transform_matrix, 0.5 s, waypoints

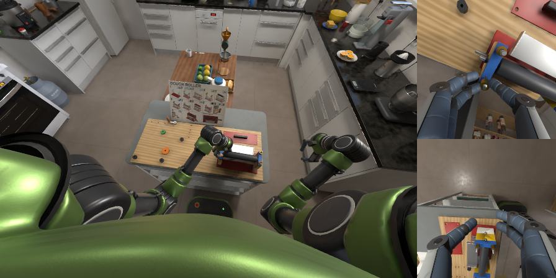R 425 -441 1164, 0 0 -100, -99 -14 0, 32, tips 0 -25 146, 12 24 146, -12 24 147. L 408 -28 1074, -3 2 -100, 30 -95 -3, 13, tips 0 12 146, 12 -22 147, -12 -15 148. Base. Head 8 62. Camera 97 7 1825, 47 6 -88, 13 -99 0
right matrix: 0.137 -0.991 -0.001 0.425 -0.991 -0.137 -0.002 -0.441 0.002 0.001 -1.000 1.164; gripper: 0.032; thumb: 0.000 -0.025 0.146; index: 0.012 0.024 0.146; middle: -0.012 0.024 0.147
left matrix: 0.955 0.296 -0.033 0.408 0.297 -0.955 0.021 -0.028 -0.025 -0.029 -0.999 1.074; gripper: 0.013; thumb: 0.000 0.012 0.146; index: 0.012 -0.022 0.147; middle: -0.012 -0.015 0.148
base: 0.000 0.000 0.000
head: 0.133 1.081

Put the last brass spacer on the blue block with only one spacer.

right matrix: 0.137 -0.991 -0.001 0.425 -0.991 -0.137 -0.004 -0.441 0.004 0.001 -1.000 1.164; gripper: 0.033; index: 0.012 0.024 0.147
left matrix: 0.954 0.297 -0.032 0.408 0.297 -0.955 0.020 -0.028 -0.024 -0.028 -0.999 1.065; gripper: 0.001; thumb: 0.000 0.006 0.144; middle: -0.012 -0.007 0.145
